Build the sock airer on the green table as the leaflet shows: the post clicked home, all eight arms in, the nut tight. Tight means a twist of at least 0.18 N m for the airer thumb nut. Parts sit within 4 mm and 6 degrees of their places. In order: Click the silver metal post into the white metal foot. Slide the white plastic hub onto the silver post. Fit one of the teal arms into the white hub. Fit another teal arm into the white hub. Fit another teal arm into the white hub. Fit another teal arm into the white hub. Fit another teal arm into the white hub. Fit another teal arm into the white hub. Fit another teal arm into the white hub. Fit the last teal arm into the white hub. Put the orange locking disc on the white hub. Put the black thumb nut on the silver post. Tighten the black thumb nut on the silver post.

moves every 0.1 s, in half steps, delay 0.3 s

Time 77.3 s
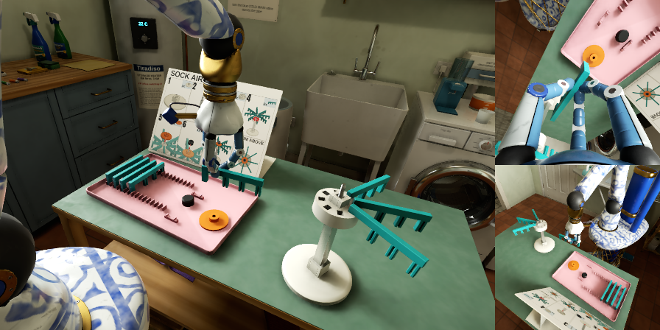C532 R491578368500600497538503592005t500486646i506507643m494507643e445483313

R600452431499574499500
R600454431499574499500
R601462429497574500500
R602472430497574500500
R600486431497572500500
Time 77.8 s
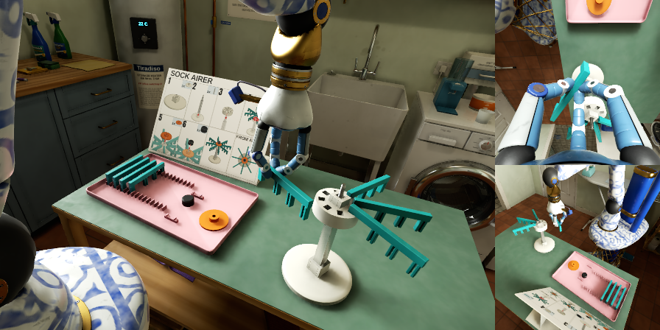C532 R517565350497600496588505547005t500486646i506507643m494507643e451484311

R590502435497564500500
R559522457497542500500
R526532481499518499500
R506524494
Ri483486486m517486485
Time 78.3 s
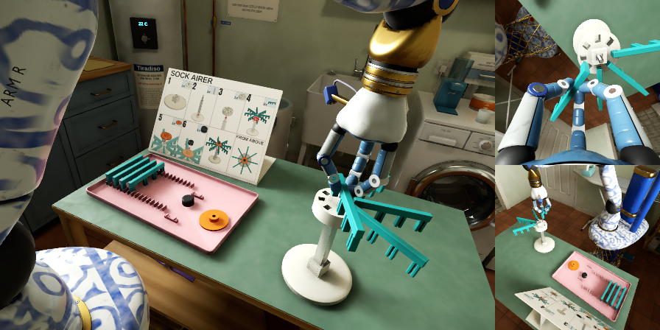C532 R542561333493600497599507487005t500486646i506507643m494507643e467490315

hold
hold
hold
hold
hold
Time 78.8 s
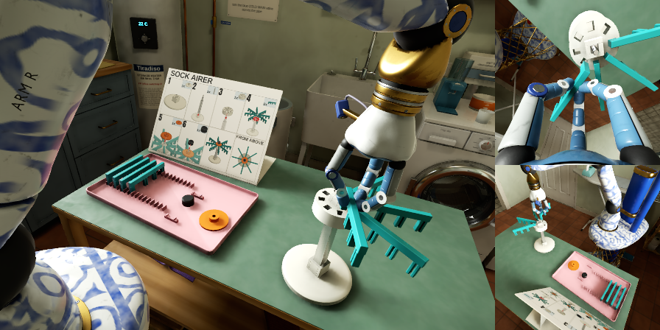C532 R544565332493600497598506483005t500486646i506507643m494506643e470492316

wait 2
R499506501
R497512503
R499512501
R500508500
R500506500
R500506500
R501508499
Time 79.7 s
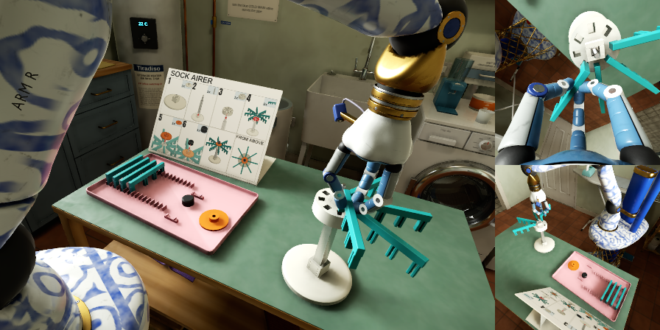C532 R543567332493600497598506483005t500486646i506507643m494506643e470492316

R500508497501502501500i484485486m517485485
R499510499
R500510500503500500500i483487486m518487486
hold
hold
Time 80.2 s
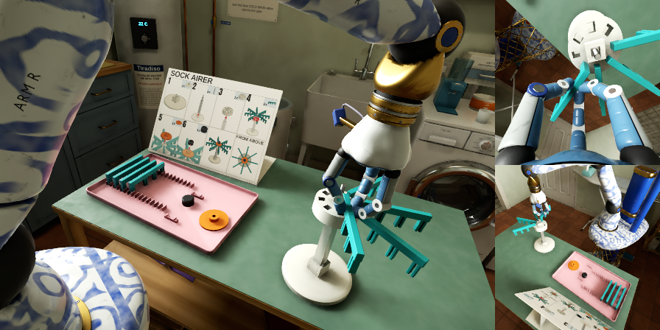C532 R544569332493600498598506483005t500486646i506506643m494506643e470492316

hold
R500508500
R500516500501502501500
R500520500
R500518500
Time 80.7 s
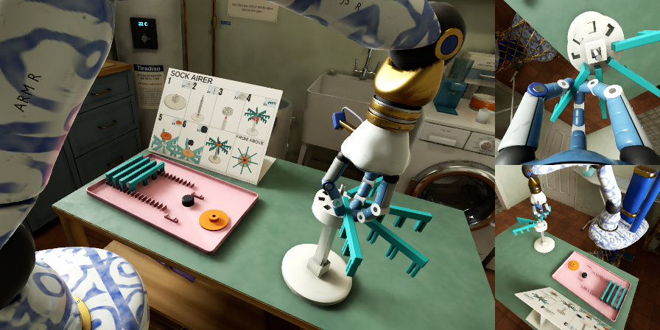C532 R544570332493600499598507483005t500486646i506507643m494507643e470492316

R499512501
R499508501
hold
hold
Rt500516492i487490490m514490490
